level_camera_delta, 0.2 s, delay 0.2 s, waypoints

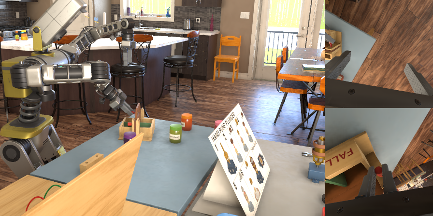R -151 546 1773, 66 72 22, 6 -34 94, 15. L -184 324 1994, 0 100 0, 10 0 99, 110. Base. Camera 629, 1 28 96, 100 -2 0

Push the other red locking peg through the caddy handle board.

R518500499500500500485 L500500499 B500500500
